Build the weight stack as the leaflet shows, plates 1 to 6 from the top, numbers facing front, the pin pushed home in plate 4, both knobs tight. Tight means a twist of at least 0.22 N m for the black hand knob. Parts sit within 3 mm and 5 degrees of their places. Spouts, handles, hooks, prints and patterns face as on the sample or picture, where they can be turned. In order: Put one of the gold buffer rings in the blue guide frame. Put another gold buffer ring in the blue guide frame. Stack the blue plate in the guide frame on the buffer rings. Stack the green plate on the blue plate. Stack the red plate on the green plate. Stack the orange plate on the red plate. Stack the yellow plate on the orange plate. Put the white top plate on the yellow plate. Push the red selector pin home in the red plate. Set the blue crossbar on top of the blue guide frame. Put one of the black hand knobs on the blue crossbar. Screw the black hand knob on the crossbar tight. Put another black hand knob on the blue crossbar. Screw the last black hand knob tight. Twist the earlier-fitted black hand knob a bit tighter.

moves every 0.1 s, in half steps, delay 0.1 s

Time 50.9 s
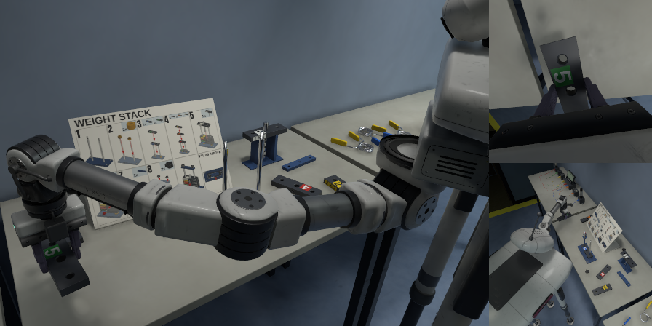C529 R415634383499600499577501564050e502586360

hold
hold
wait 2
R503492501
hold
hold
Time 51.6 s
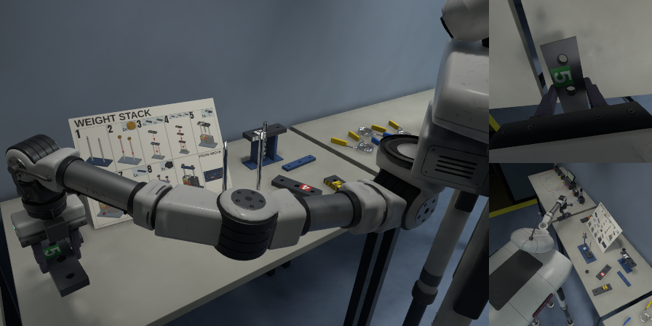C529 R415634383499600499577501564050e502586360

hold
B498498495
B494494482
B489489464
B484485449
R503490505500500500500 B481482442
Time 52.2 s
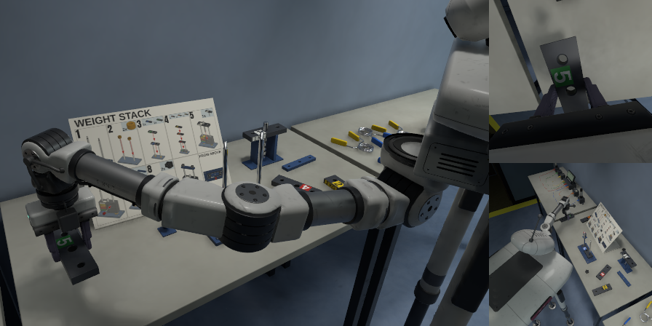C529 R419634395500600500580500560050e505587368

R503490500 B481482443
B484485451
B489490465
B495495484
hold
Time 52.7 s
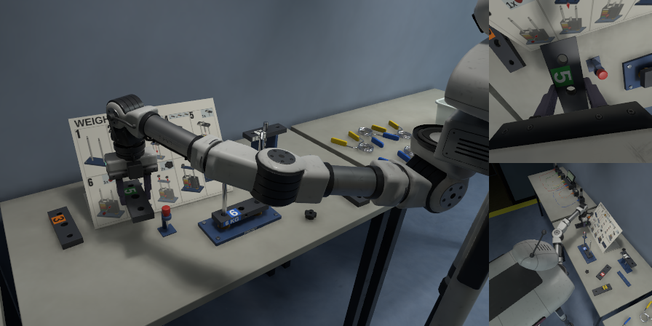C529 R439634439499600500590501544050e518586395

hold
hold
hold
hold
hold
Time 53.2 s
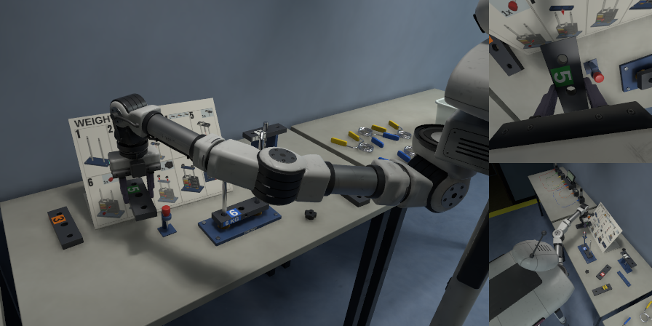C529 R440634439500600500590500544050e518586396

hold
R523468492500482500500
R546442484500464500500
R566418476500450500500
R578408475501440499500
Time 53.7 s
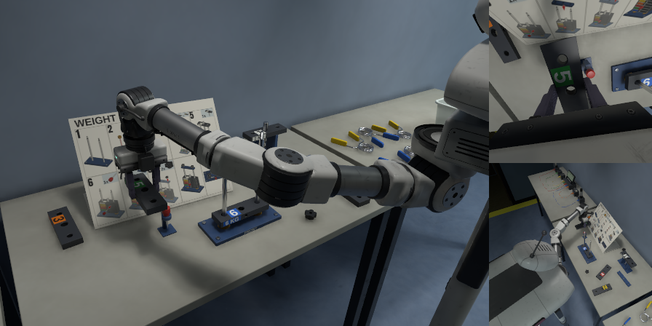C529 R446627437499600500581501559050e520584390

R587402478501432499500
R592402481501430499500
R596406485500430500500
R599410488500430500500
R601418495501430499500
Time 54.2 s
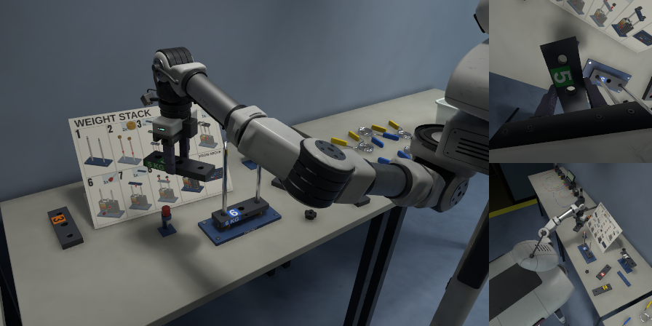C529 R469604432499600500531500595050e530571373

R600426503501432499500
R600438515501434499500e533472474
R599452524501436499500e520488481
R594470537500440497500e509496492
R590484547497446497500e500494506
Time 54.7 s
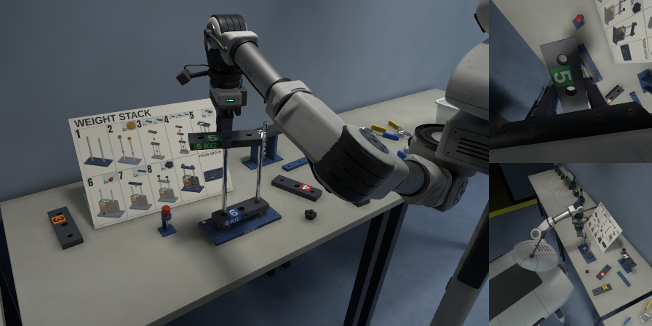C529 R494589435499600500471500596050e541562364

R577498551496456496500e490496518
R560506548494466494500e490490521
R533504529496480496500
R514496512
hold
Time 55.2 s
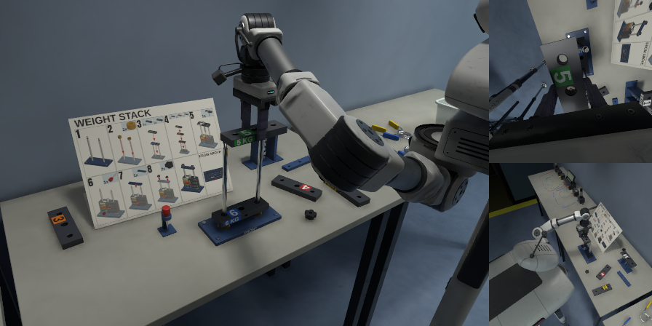C529 R509590445502600496444505582050e539559368

hold
R500494500
hold
R500494500
R499494501
hold
R500494500
R501494499
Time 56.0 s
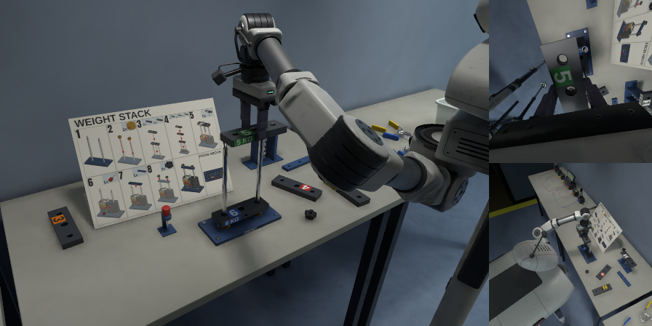C529 R509590445503600496444505582050e539559368

hold
R496494507
R485496520
R480498531
R478500532
R484502527
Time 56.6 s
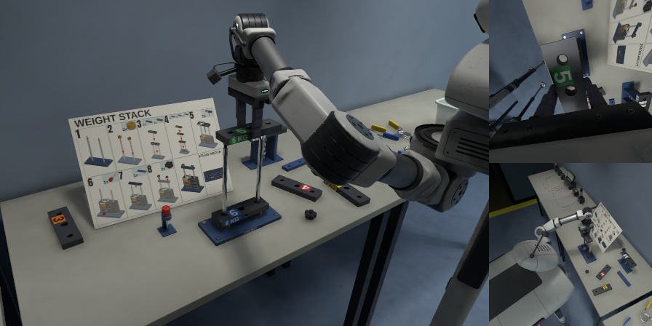C529 R506591450503600496444505582050e537559372

R488504517
R494508508
R499516501
R503524500
R501530499
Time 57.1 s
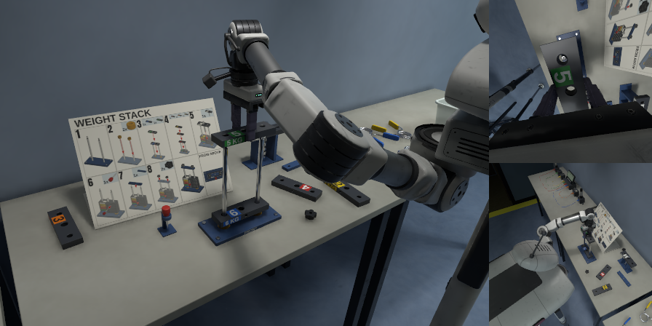C529 R503596453503600496444505582050e534560375

R500542500
R499558499
R501574499
R500586497
R500594500e488550487
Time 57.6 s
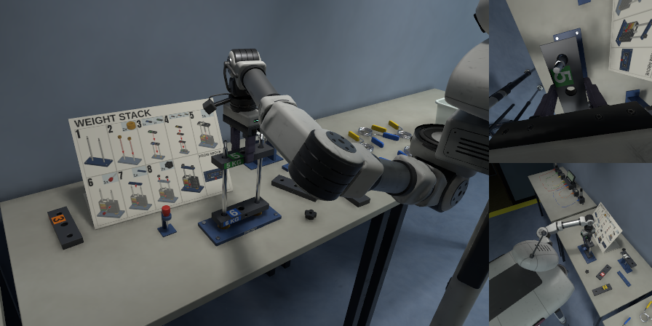C529 R504612453503600496444505582050e533567372

R499596499
R499596499
R500592497
R500582497
R501566499
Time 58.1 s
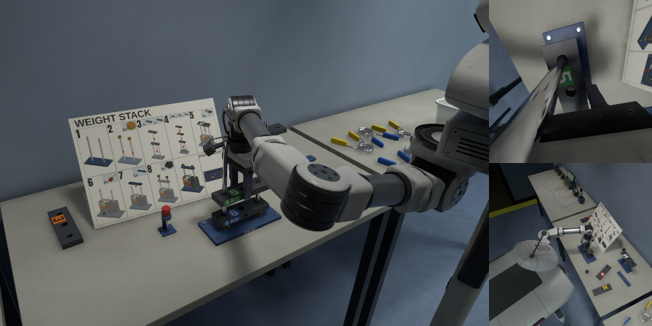C529 R504639453503600496444505583050e530580370

R501546499
R500526497499500501500
R501510499
hold
hold
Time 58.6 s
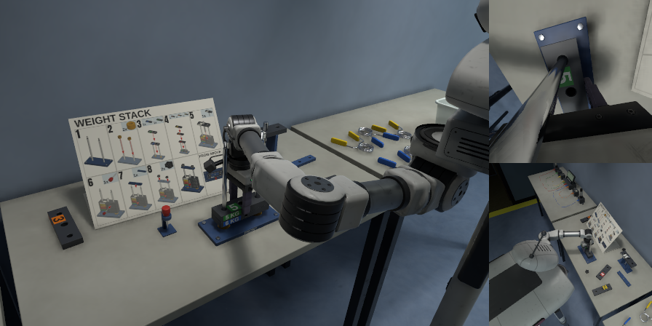C529 R504649453502600497444503583050e529585369

R501506499499500499518
hold
hold
hold
hold
R500500500
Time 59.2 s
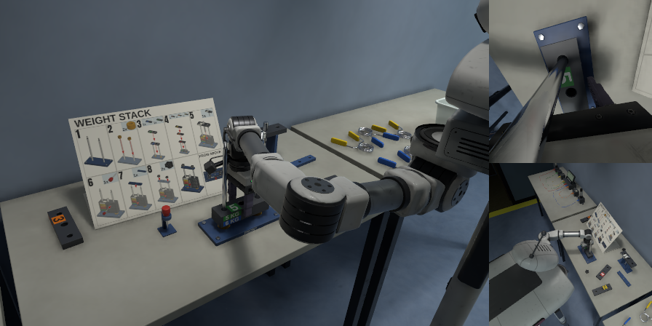C529 R504649453502600497444504583068e529586369

R500488500
R499470501
R499448504
R499434504e503474506
R501426501e504472504
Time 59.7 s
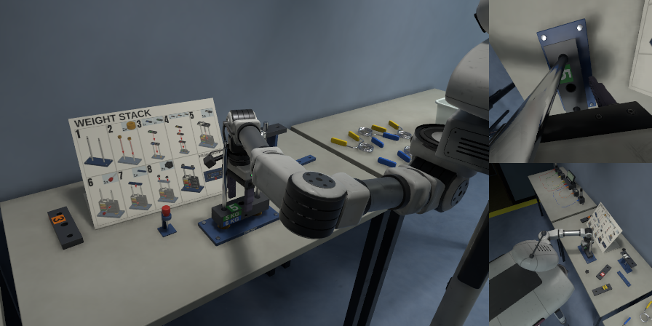C529 R503644453502600496444504583068e529582369

R501426499
R509428489
R519438473
R535448455500502500500
R551460443500504500500
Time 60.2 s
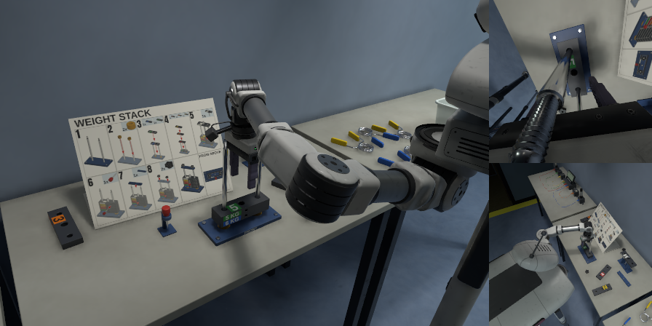C529 R505625451502600496444504583068e533574368

R569470450501514501504
R584480475504526501500
R593492513504540501500e509514483
R597504548503552503500
R588514577501558501500
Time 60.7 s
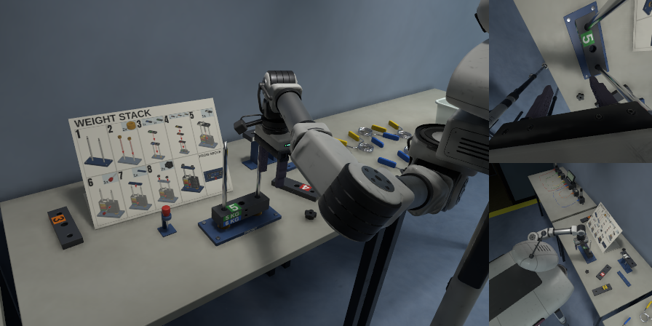C529 R524618443499600499460501591072e542573356

R575524595500560500500
R559536607499560499500
R543546611501556499500
R530556612501552499500e440526619
R523564608501548499500e450534621
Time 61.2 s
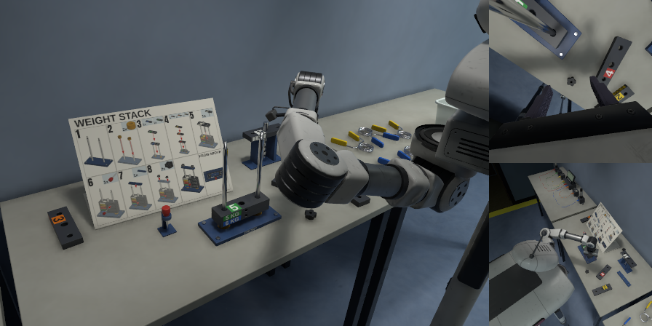C529 R542625467498600500512501599072e527574379

R519574604501544499500e460542614
R518582594500542500500
R517582581500536500500
R516572565501528499500
R511552543501520499500
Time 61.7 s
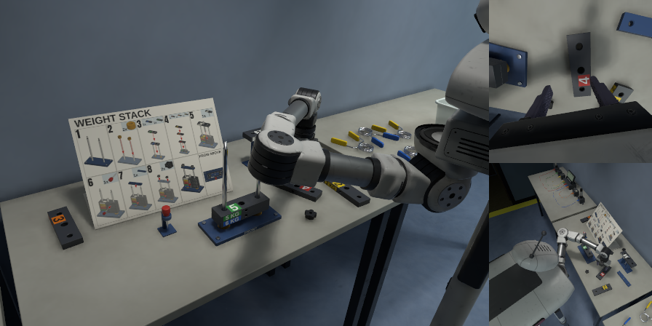C529 R548644493499600499550501587072e517583408

R504526518
hold
hold
hold
hold
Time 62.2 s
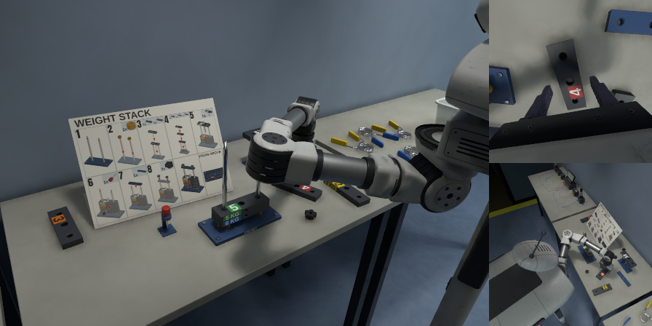C529 R549651498500600500557500582072e516587414

R500514497
R500528494
R500536494
R499538496
R499532499
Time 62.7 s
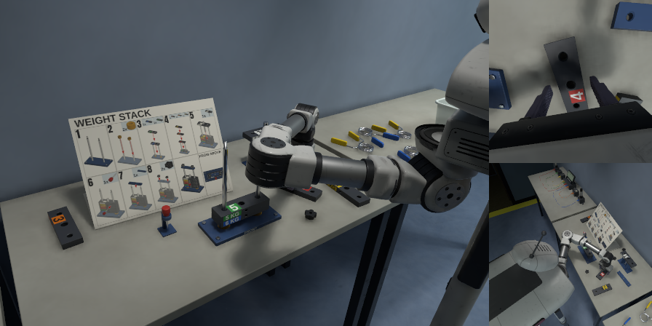C529 R549657497500600500557500582072e516590414

R499524499500500500460
R500514500501500499460
R500506500500500500460
R500500500500500500500
R500498500500500500460
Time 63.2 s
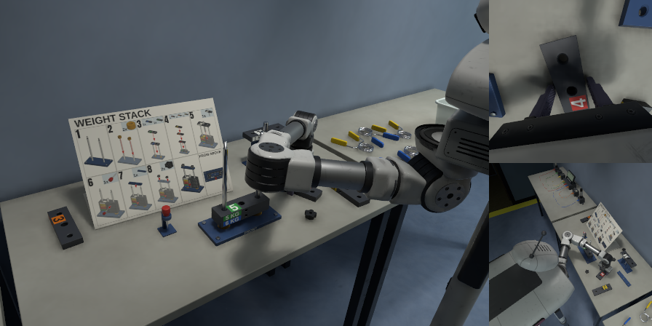C529 R549661497500600500557500582054e516592414

R500500500500500500460
R500496500500500500490
R497478500500502500490
R493454498500508500490
R482428498500520500500
R469408499500532500500
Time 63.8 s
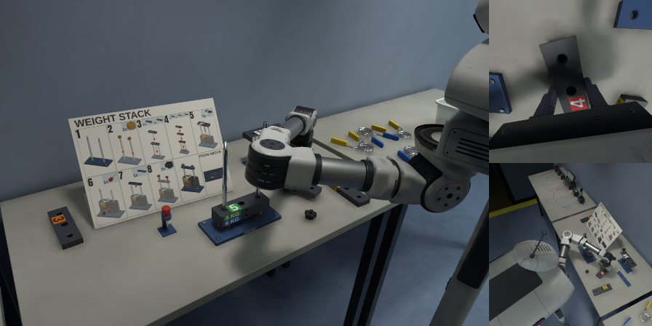C529 R548656497501600500561500579050e516590413

R453400501501546501500e505472482
R445398500501558501500e505474482
R439394497500564500500
R438388499500566500500
R436386497501564501500
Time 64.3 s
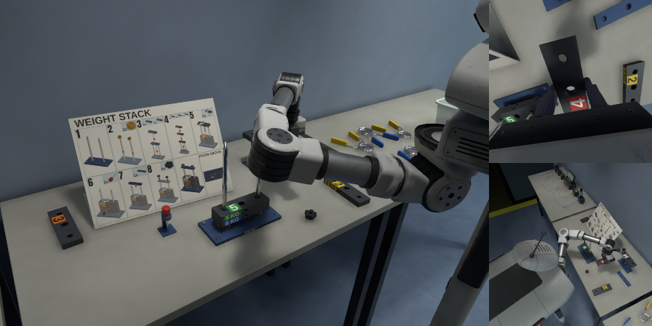C529 R534631497501600500591499542050e517582409

R438388496500564503500e514444495
R439390489499564501500e517440495
R444392482500562500500e514456495
R444402468500560500500e510474487
R444414457501560501500e517460472
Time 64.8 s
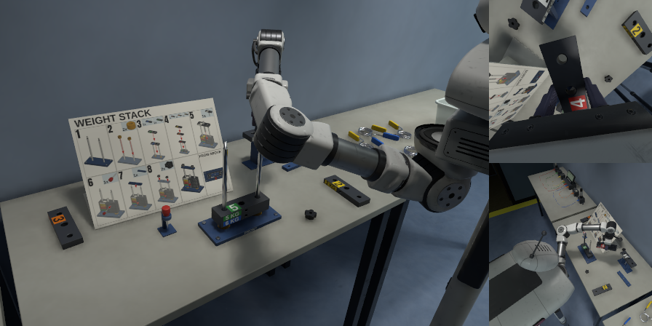C529 R518603494501600500599499484050e520571408

R447428440501562501500e518466458
R450444426500564503500e519474445
R452466410500562503500e521486430
R455482402500558503500e520502420
R465492406503550503500e524502418
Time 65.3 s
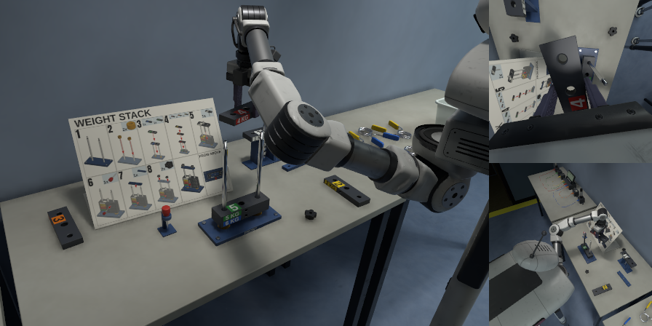C529 R503589472499600502571501430050e526565391

R473500423504540504500e525500428
R487500454503524503500e516502456
R496496484e504502487
Re500500500
hold
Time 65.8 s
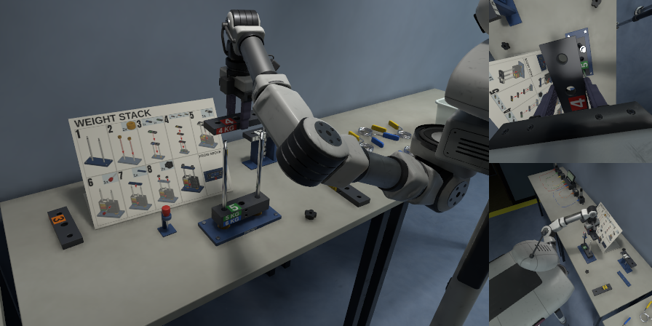C529 R499590462499600504556504417050e529566381

R503494497
R512496486499500501500
R520498472
R523500466
R520500469
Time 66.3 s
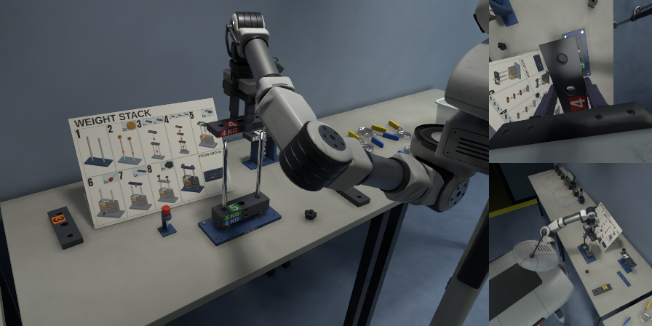C529 R502591458498600503556504417050e530566378

R515506480499500499500
R507510490e506504486
R503518497e512490489
R501524499e516482488
R501534499e510494487
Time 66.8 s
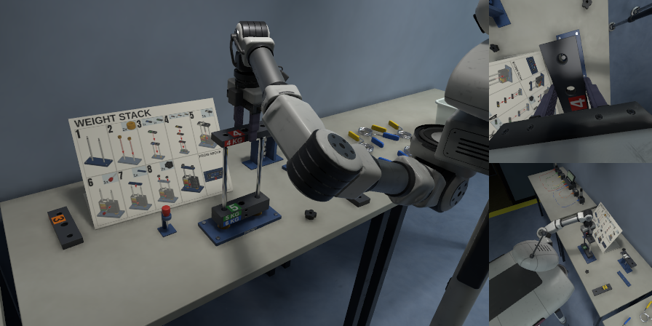C529 R505596454499600503556503417050e532567373

R500546500e502512487
R500564500
R500580500
R500592500500500500500
R500598500
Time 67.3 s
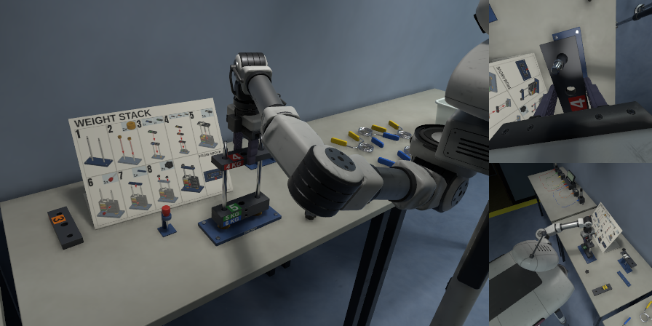C529 R505614454498600503556503417050e533572369

R501600501
R501596501
R500582500
R500564500
R500540500
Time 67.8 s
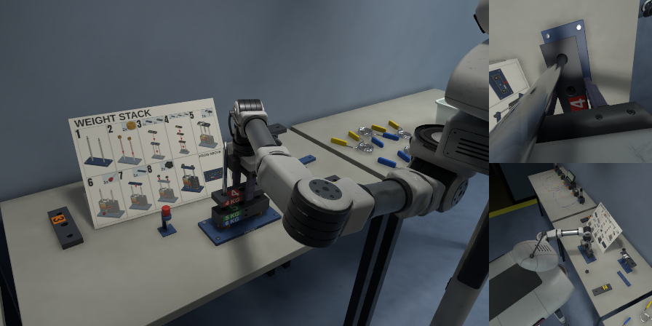C529 R505640454499600503556503417050e531585366

R500522500
R500506500
hold
hold
R500504500500500503518
hold
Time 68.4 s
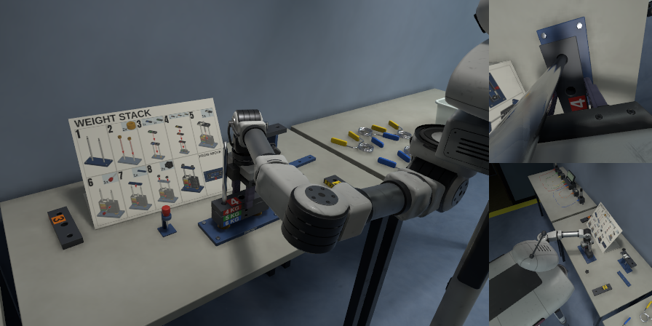C529 R505644455499600503556503417050e530588366

hold
hold
hold
hold
R504490496
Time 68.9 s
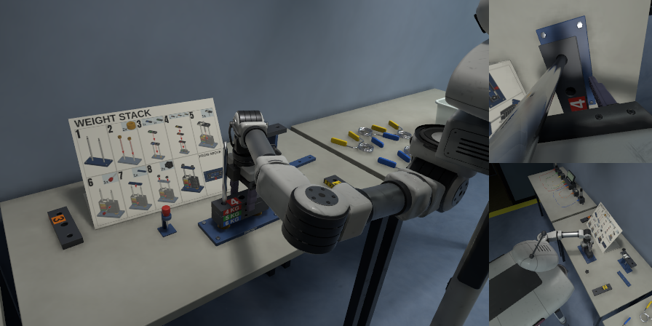C529 R505645455498600503556504417068e530588366

R509472489
R519456471
R535452450
R544458436
R547466433
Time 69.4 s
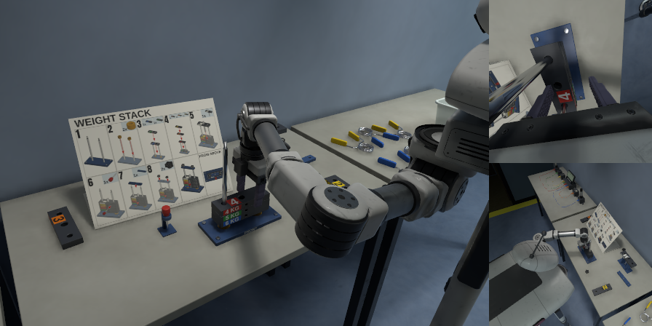C529 R510636447497600503556504417068e535584360

R535478450500500497500
R517492475
hold
hold
hold
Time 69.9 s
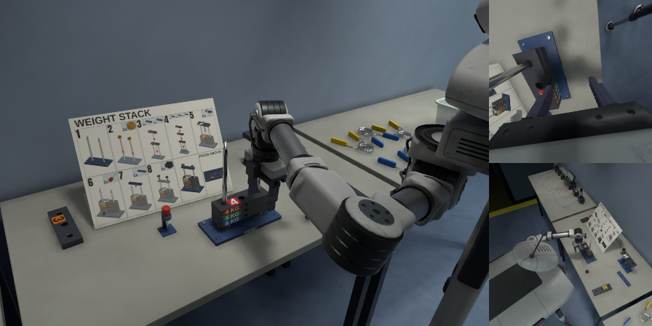C529 R516632438498600503556504417068e544583351

B502502504
B506506513
R497500500 B512512528
B518519542
B523525554
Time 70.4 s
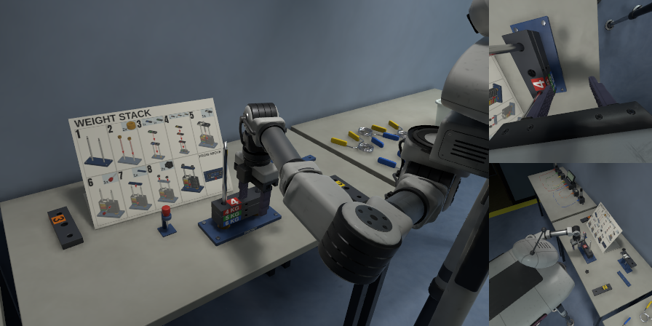C529 R506632428498600503562503422068e539583343

B527530563
B529532569
B530533572
B529533571
B528531567
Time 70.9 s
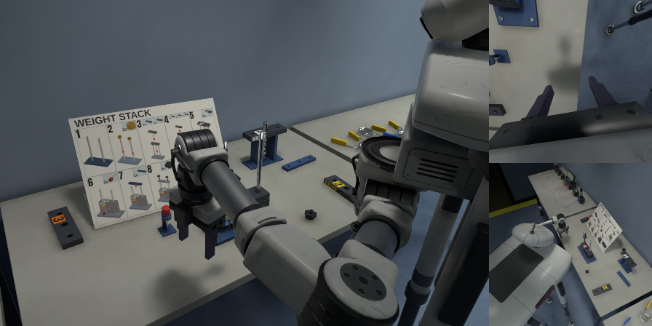C529 R477632391498600502578503438068e530583319

B525528559
B521522549
B515516536
B509510522
hold
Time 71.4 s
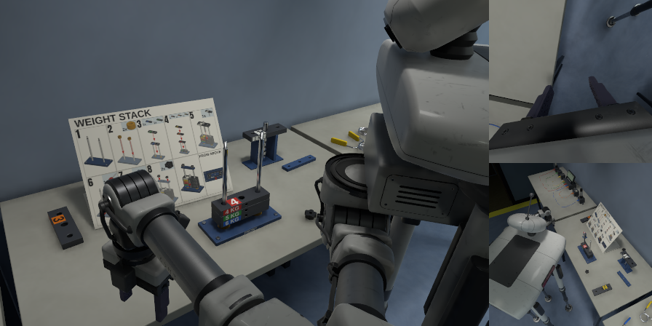C529 R461632355497600502588503453068e526583291

hold
hold
hold
hold
hold
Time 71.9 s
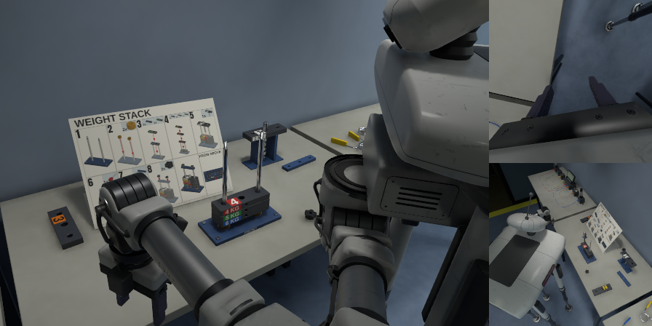C529 R461632355497600502588503453068e526583291

hold
R482504524499488498504
R462510550499474496500
R442514573496464495500
R431516580497460497500
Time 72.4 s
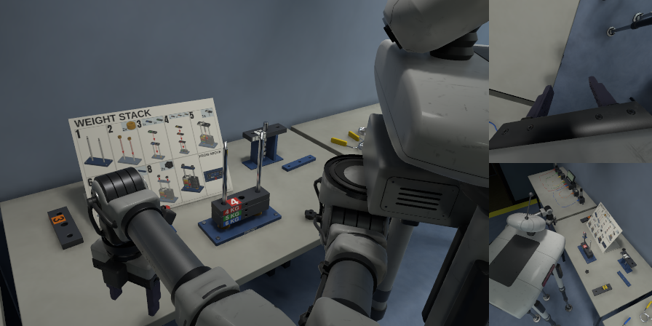C529 R456634362499600501594501465068e519582294

R422516585498458501500
R416514584501456502500
R414514585500458500500
R413514583498460501500
R412512584499462502500
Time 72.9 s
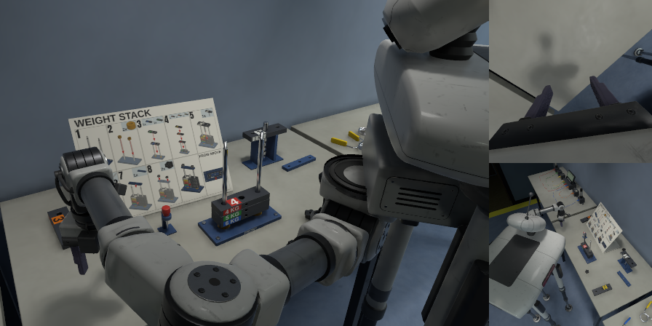C529 R434638384501600499600499502072e492578311

R409512582499464502500
R411514582501466502500
R412516584501468502500
R415516587501470502500
R420518590501472502500
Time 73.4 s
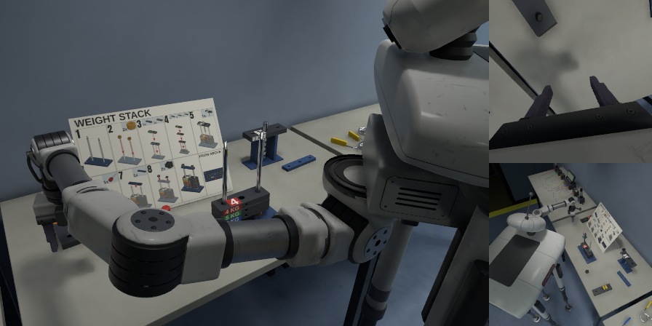C529 R411642406502600498594499534072e472580337

R424520592501474502500
R427520594502476501500
R436524595503478503500
R444524595503482503500
R458522585503486503500
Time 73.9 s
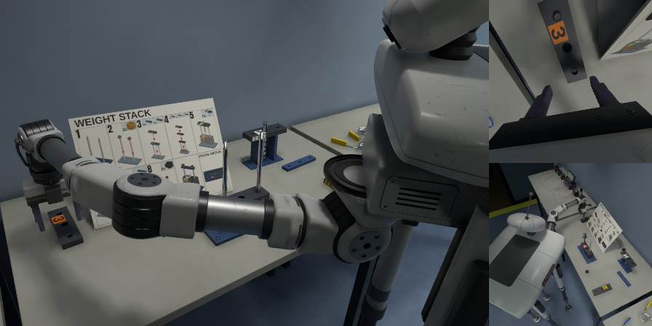C529 R392647431501600499584499554072e462587370

R469518567503490503500
R482512538501494502500
hold
hold
hold
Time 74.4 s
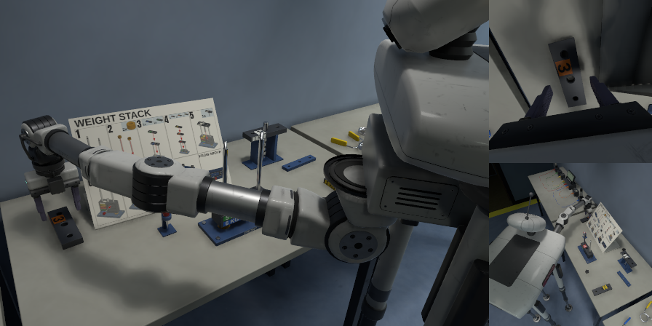C529 R387650443501600500580500559072e462592394

R500518500
R498534501
R498544499
R498542499501502502500
R500538500
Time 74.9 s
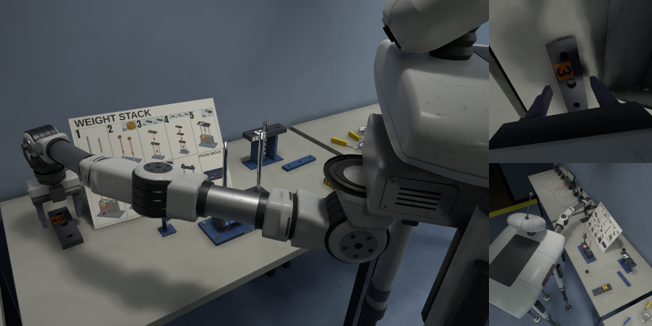C529 R387657442500600500581500559072e462595394

R500528500500500500460
R500514500500500500460
R500506500500500500460
R500500500500500500460
R500500500500500500460
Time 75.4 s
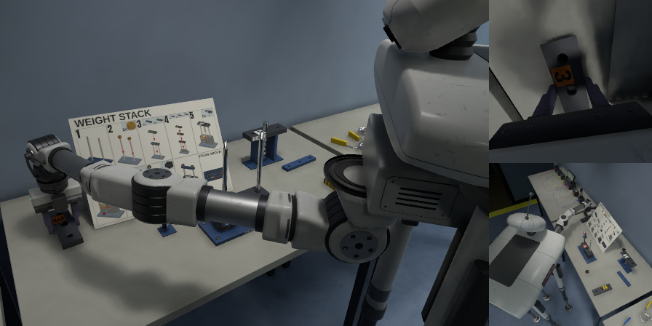C529 R387662443500600500581500559050e462598393

R499500498500500500490
R499496498500500500490
R501478498500498500490
R507456496500496500500
R520426490501488502500
R535402484501478502500
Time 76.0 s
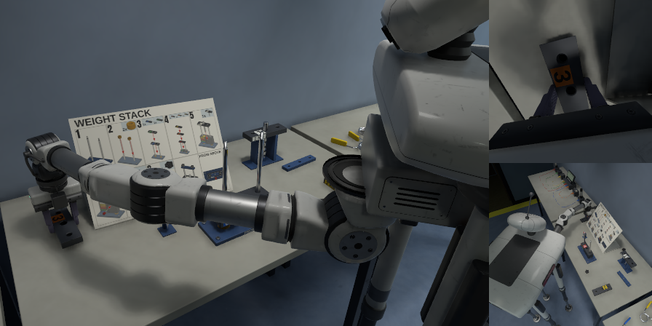C529 R387660442501600500580499560050e462596391

R552394477500466500500
R566394475502458499500
R576398476502454499500
R584396480501452498500
R589398485499452498500
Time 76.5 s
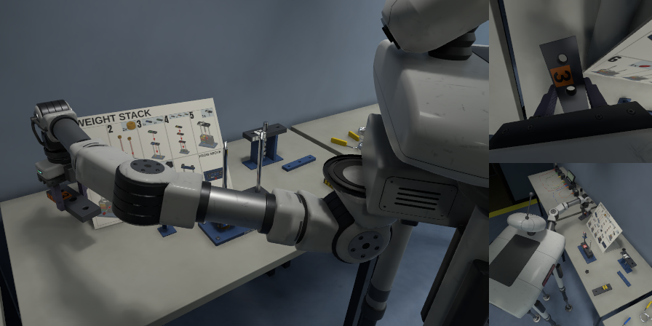C529 R401635436499600500557500582050e463579370

R593402490500454500500
R596406495502456499500
R600410501501456498500e524462462
R603414504501458498500e520470469
R605420510501460498500e518474476
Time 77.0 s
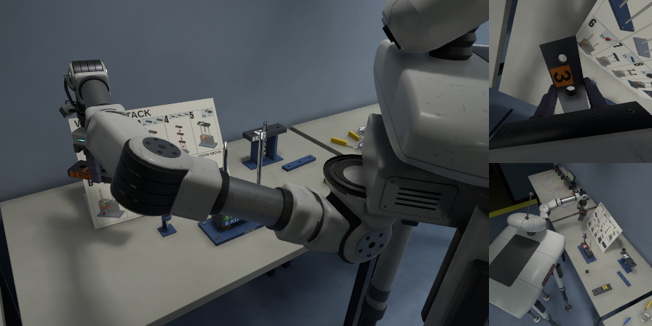C529 R425612434500600500519500598050e470564356

R610424512500460500500e518472484
R613430516500460500500e518470491
R616436519501464498500e512478499
R618442520501466498500e509480504
R623450523501466498500e504488513
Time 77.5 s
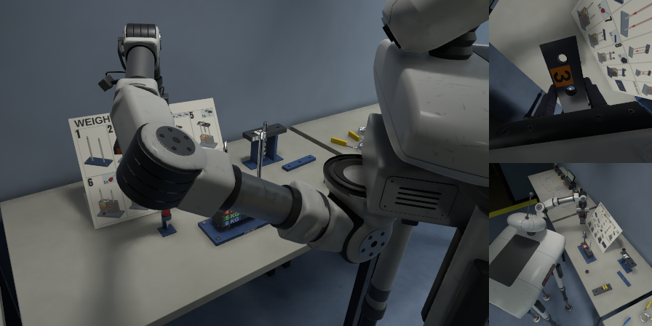C529 R453594437499600500483500598050e475557352

R626458524499468498500e504484520
R626468524499470498500e498490528
R626478524501472498500e498486530
R624494521501476498500e492496538
R620504518498480499500e497490540
